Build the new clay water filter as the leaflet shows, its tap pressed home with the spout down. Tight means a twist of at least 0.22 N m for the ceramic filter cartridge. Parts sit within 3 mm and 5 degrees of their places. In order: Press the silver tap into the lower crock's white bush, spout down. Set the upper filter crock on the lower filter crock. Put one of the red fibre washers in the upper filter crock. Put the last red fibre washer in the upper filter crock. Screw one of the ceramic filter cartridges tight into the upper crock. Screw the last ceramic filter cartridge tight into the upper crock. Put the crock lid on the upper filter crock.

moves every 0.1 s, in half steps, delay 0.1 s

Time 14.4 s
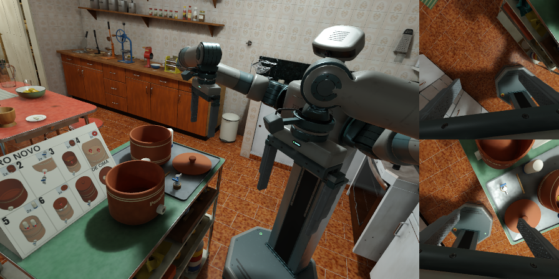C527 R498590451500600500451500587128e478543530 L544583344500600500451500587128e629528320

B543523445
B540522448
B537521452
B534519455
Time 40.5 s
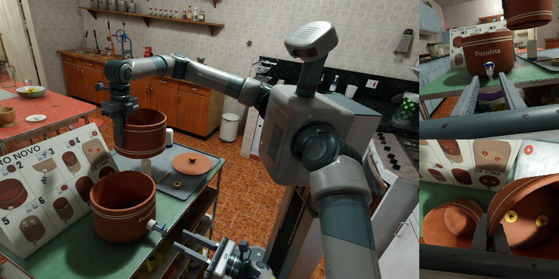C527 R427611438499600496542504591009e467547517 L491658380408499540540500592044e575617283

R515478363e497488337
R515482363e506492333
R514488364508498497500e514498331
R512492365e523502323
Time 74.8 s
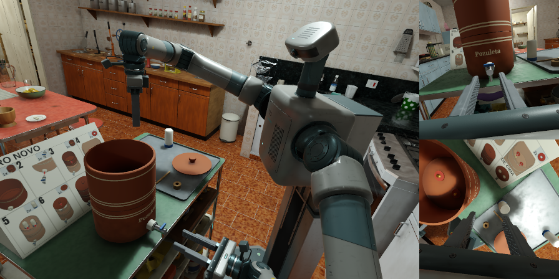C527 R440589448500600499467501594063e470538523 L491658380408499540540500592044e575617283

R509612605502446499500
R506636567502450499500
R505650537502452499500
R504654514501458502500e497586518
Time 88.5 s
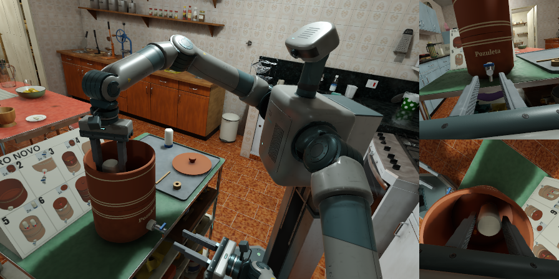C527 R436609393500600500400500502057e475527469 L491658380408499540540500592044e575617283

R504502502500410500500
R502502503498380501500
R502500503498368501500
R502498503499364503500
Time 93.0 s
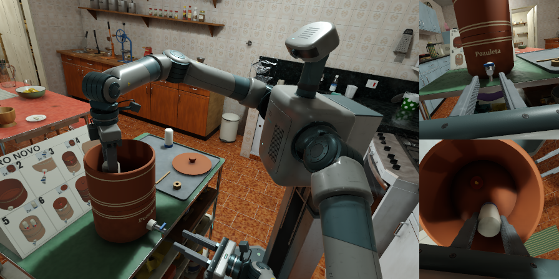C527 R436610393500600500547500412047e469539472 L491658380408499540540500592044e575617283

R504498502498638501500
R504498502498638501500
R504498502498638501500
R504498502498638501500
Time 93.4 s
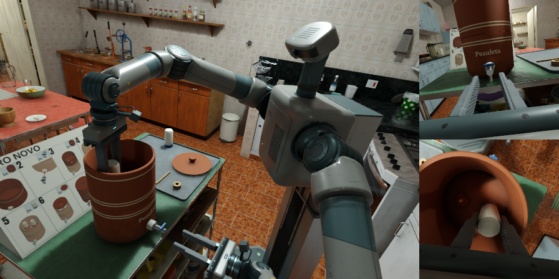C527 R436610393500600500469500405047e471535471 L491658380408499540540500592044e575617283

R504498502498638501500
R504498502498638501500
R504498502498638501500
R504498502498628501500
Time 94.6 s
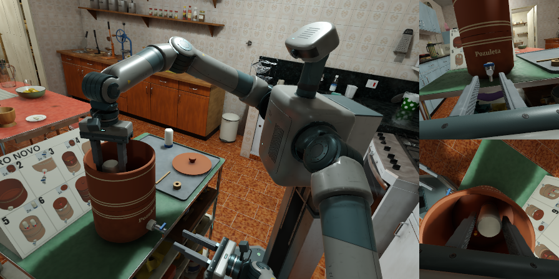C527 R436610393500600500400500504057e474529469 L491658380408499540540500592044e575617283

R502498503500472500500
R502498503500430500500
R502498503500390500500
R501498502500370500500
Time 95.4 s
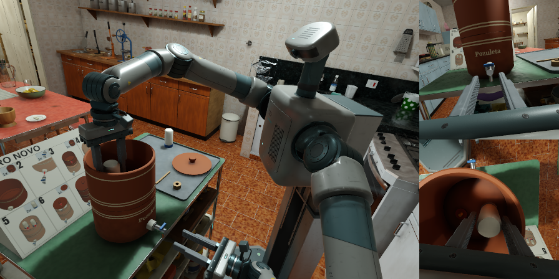C527 R436610393500600500444500417057e472534471 L491658380408499540540500592044e575617283

R502498503498362501500
R502498503499362503500
R502498503501362502500
R502498503501362502500
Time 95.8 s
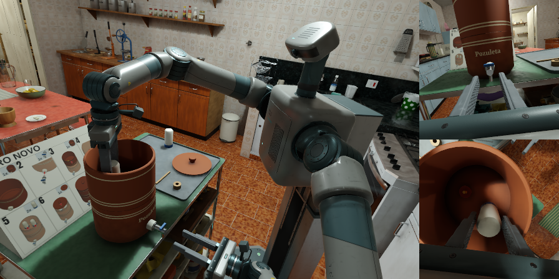C527 R436610393500600499521500402057e470537472 L491658380408499540540500592044e575617283

R502498503500362500500
R501498502500362500500
R502498503500362500500
R501498502501362502500
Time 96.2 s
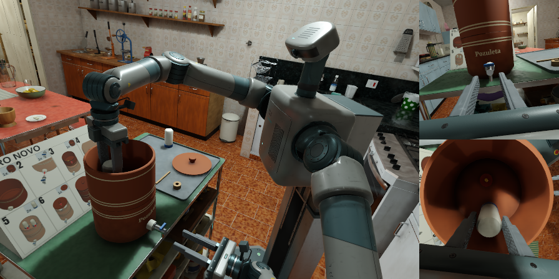C527 R436610393500600500585500447057e469541473 L491658380408499540540500592044e575617283

R502498503501362502500
R504498502500362500500
R502498503500362500500
R502498503500362500500
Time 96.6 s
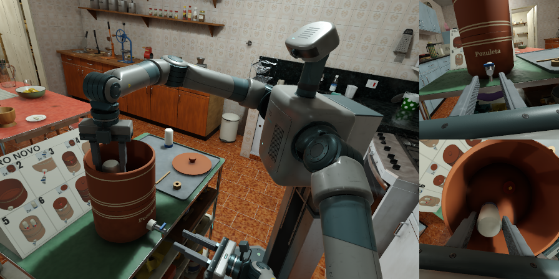C527 R436610393500600500597500525057e468544473 L491658380408499540540500592044e575617283

R502498503501360502500
R504498502501362502500
R504498502500390500500
R501498502500432500500
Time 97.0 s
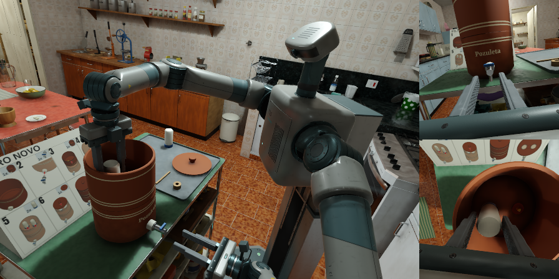C527 R436610393499600500550501587057e467547473 L491658380408499540540500592044e575617283

hold
hold
R504498502
R504498502500500500460
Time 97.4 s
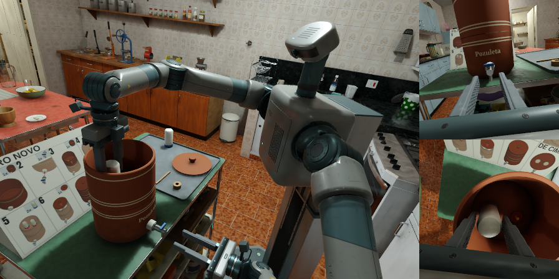C527 R436610393500600500531501595057e467548473 L491658380408499540540500592044e575617283

R504498502500502500460
R502498503500502500460
R502498503500500500490
R502498503500500500490
R502498503500528500490
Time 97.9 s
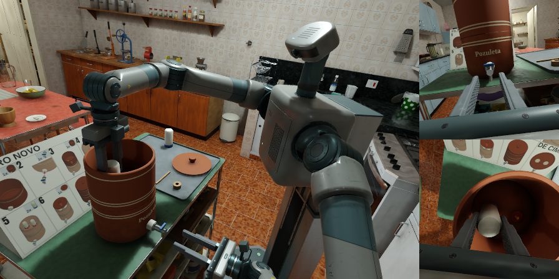C527 R436610393500600500531500595047e467548473 L491658380408499540540500592044e575617283

R502498503500572500500e504490495
R502498503500610500500
R502498503500630500500
R502498503500636500500
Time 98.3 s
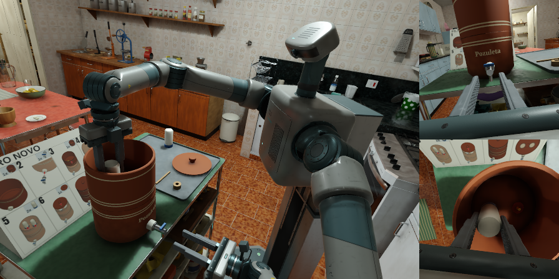C527 R436610393500600500567500574047e467546473 L491658380408499540540500592044e575617283

R502498503499638498500
R502498503497638499500
R502498503497638499500
R502498503497638499500
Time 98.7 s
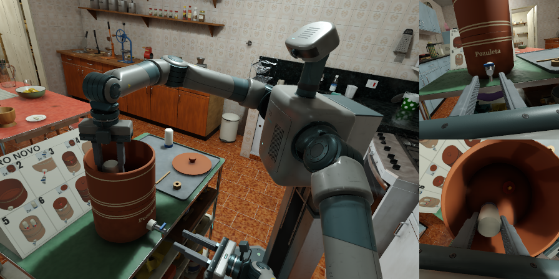C527 R436610393500600500600500504047e468544473 L491658380408499540540500592044e575617283

R502498503497638499500e505482492
R502498503497638499500
R502498503498638501500
R502498503498638501500
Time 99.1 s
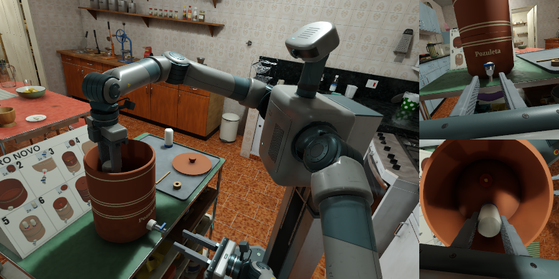C527 R436610393500600500572500431047e469541472 L491658380408499540540500592044e575617283

R502498503498638501500
R502498503498638501500
R501498502498638501500
R501498502498638501500
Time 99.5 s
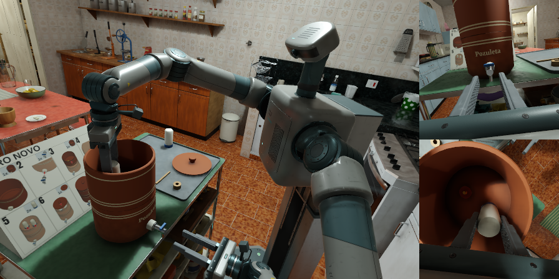C527 R436611393500600500500500400047e470538472 L491658380408499540540500592044e575617283

R501498502498638501500
R501498502498638501500e512474490
R502498503498638501500
R502498503498638501500
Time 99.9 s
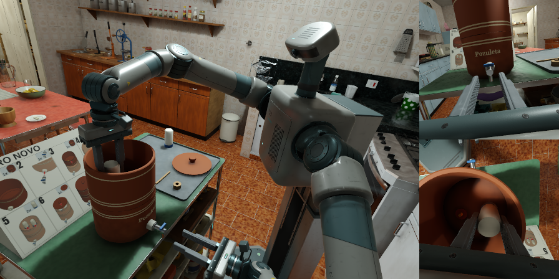C527 R436611393501600500428500431047e471534471 L491658380408499540540500592044e575617283

R502498503498638501500
R502498503498610501500
R501498502498568501500
hold
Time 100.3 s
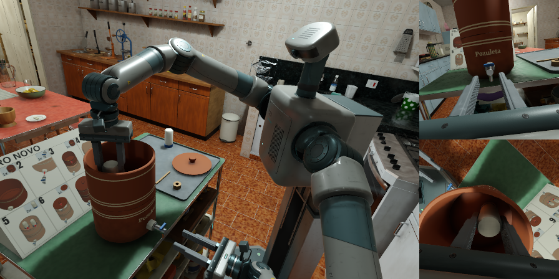C527 R436611393500600500400500496047e474530469 L491658380408499540540500592044e575617283

hold
hold
hold
R502498503499500503510
hold
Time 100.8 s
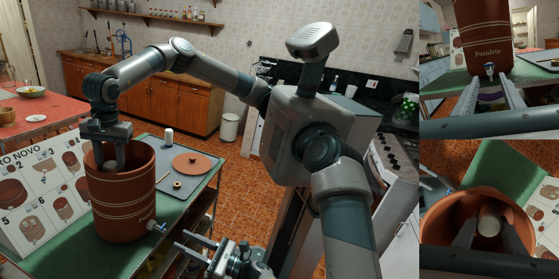C527 R436611393500600500400500503047e474529469 L491658380408499540540500592044e575617283

hold
hold
R504498502500490500500
R503498501500450500500
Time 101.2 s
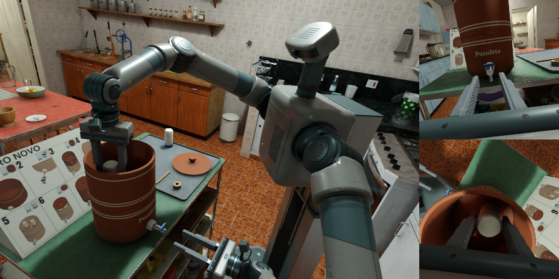C527 R436611393499600500400499503057e474528469 L491658380408499540540500592044e575617283

R501498502500408500500
R502498503500378500500
R500498504500366500500
R502498503500364500500
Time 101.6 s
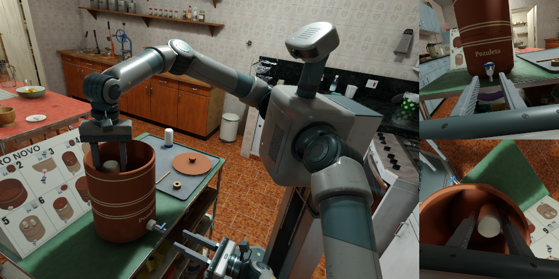C527 R436611393500600500407500463057e473531470 L491658380408499540540500592044e575617283

R501498502500362500500
R503498501501362502500
R502498503501362502500
R502498503501362502500
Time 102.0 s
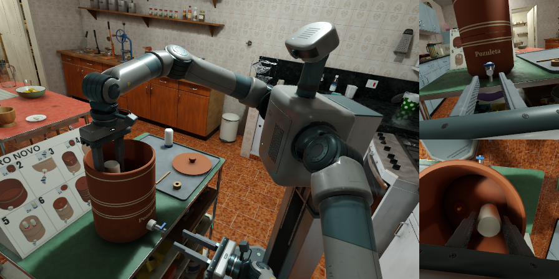C527 R436611393500600500462500407057e471536471 L491658380408499540540500592044e575617283

R502498503500362500500
R504498502500362500500
R502498503500362500500
R502498503500362500500
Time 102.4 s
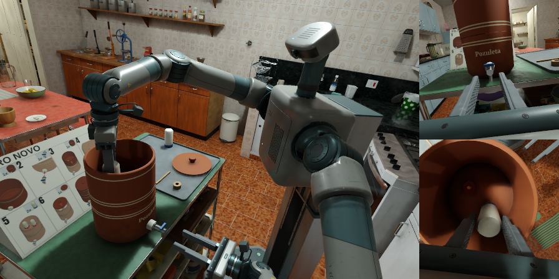C527 R436611393500600500541500409057e469540472 L491658380408499540540500592044e575617283

R501498502500362500500e497516495
R501498502500362500500
R502498503500362500500
R504498502500362500500
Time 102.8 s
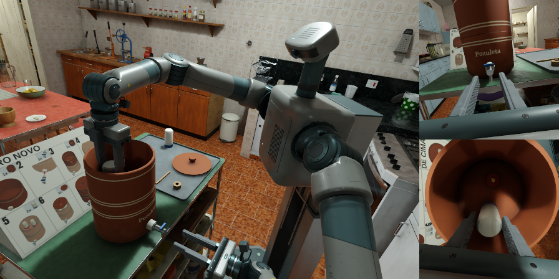C527 R436611393500600500594500466057e469542472 L491658380408499540540500592044e575617283

R502498503500362500500
R502498503498362501500
R502498503500362500500
R502498503500362500500
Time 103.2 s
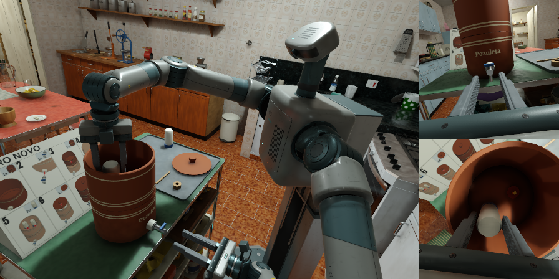C527 R436611393500600500590500544057e468545473 L491658380408499540540500592044e575617283

R503498501501372502500
R503498501501410502500
hold
R502498503500484500500
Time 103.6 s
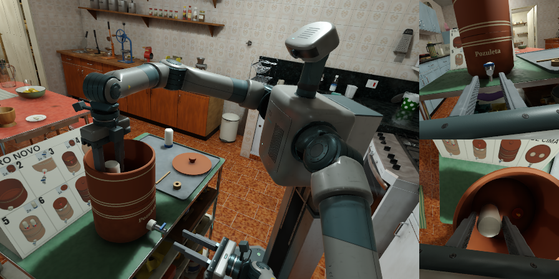C527 R436611393499600500538500593057e467548473 L491658380408499540540500592044e575617283

hold
hold
R502498503500500500460
R502498503500500500460
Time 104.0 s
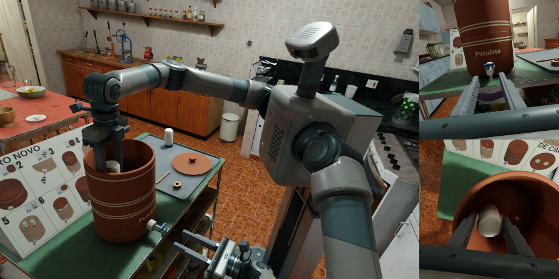C527 R436611393500600500531500595057e467548473 L491658380408499540540500592044e575617283

R504498502500500500460
R504498502500500500490
R504498502500510500490
R504498502500548500490
R504498502500588500500
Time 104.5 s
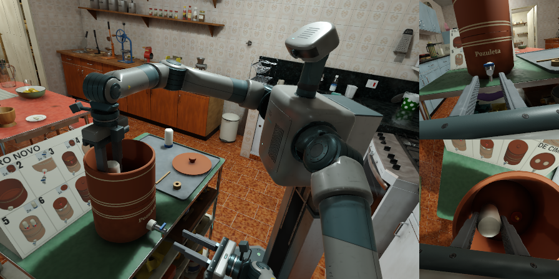C527 R436611393500600500532500595047e467548473 L491658380408499540540500592044e575617283

R504500502500618500500
R504500502497628499500e502488496
R504500502497632499500
R504500502497634499500
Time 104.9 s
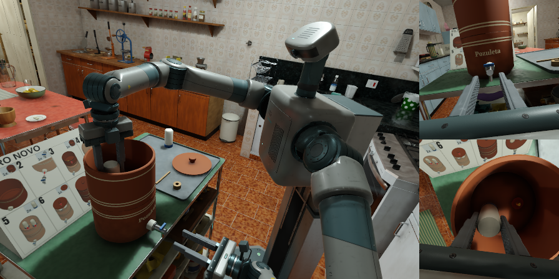C527 R436611393500600500579500562047e468546473 L491658380408499540540500592044e575617283

R504500502497634499500
R503500501497634499500
R503500501498632501500
R501500502498632501500
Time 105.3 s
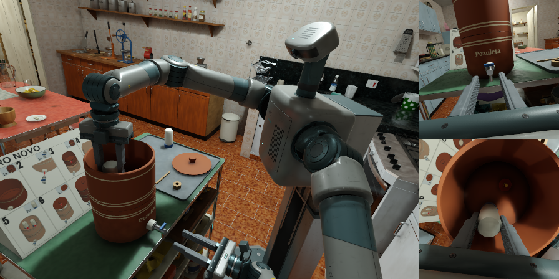C527 R436611393500600500599500489047e468544472 L491658380408499540540500592044e575617283

R501500502498634501500e506484499
R501500502498634501500
R501500502498634501500
R501500502498632501500
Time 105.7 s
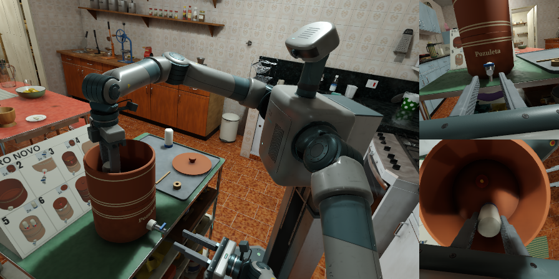C527 R436611393500600501563500422047e469541472 L491658380408499540540500592044e575617283

R501500502498634501500
R501500502498634501500
R501500502498634501500
R501500502498632501500e510476494
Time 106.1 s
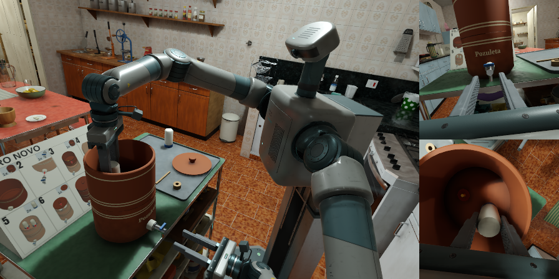C527 R436611393501600500491500400047e470538471 L491658380408499540540500592044e575617283

R501500502498632501500
R502500503498632501500
R502500503498634501500
R502498503498628501500
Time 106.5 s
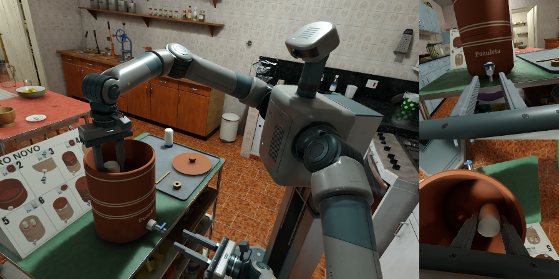C527 R436611393501600500424500435047e472534470 L491658380408499540540500592044e575617283

R502498503498606501500
R502498503499578503500
R502498503499544503500
hold
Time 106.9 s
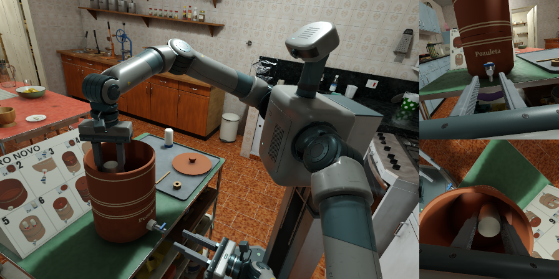C527 R436611393500600500400500494047e473530470 L491658380408499540540500592044e575617283

hold
hold
R502498503501502502517
hold
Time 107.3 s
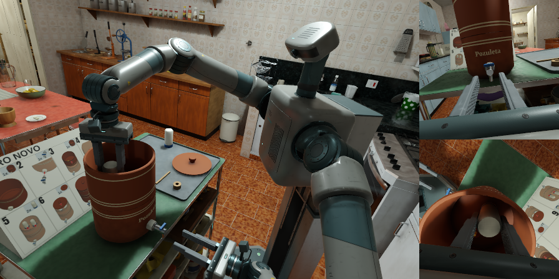C527 R436611393500600500400500502047e474529469 L491658380408499540540500592044e575617283

hold
hold
R501498502498500501500
R501480502
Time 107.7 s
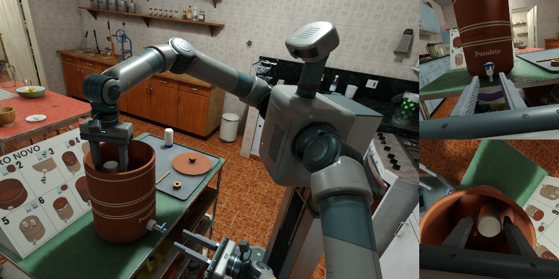C527 R436611393500600500400500503064e474529469 L491658380408499540540500592044e575617283

R502450503
R503418508500494500500
R505396516500484500500
R506398543500466500500
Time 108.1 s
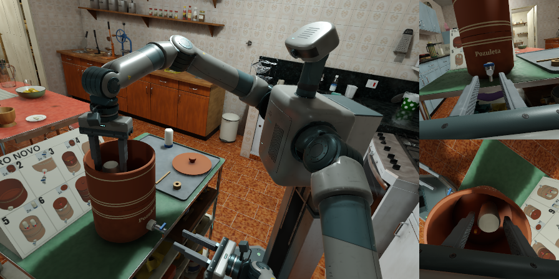C527 R436605393500600499400500502064e475526470 L491658380408499540540500592044e575617283

R511414578500448500500
R512446617500428500500
R515474644500410500500
R517498659500396500500
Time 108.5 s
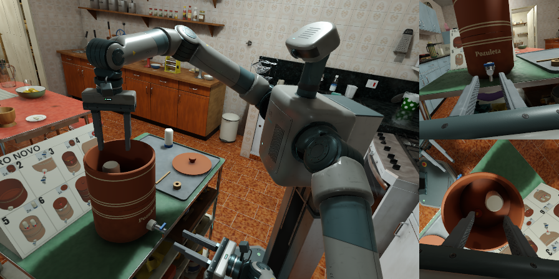C527 R437590403499600499403499476064e476519481 L491658380408499540540500592044e575617283

R517514659502388499500
R518526654502382499500
R518532645502380499500
R516534639501380497500e506548633
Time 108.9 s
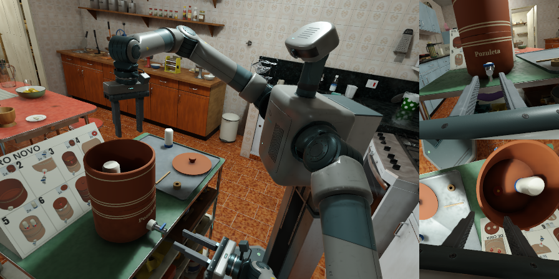C527 R440592430500600499436499423064e474521508 L491658380408499540540500592044e575617283

R517536636502380499500
R515536632502380499500
R514538628500380500500
R515540625500380500500
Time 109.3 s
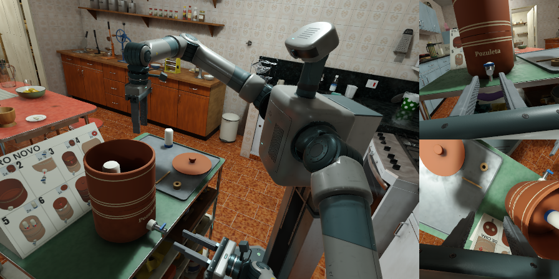C527 R443598452500600500500500400064e476529531 L491658380408499540540500592044e575617283

R514540624500378500500e533552605
R515542623502378499500
R514542621502378499500
R515546623502380499500
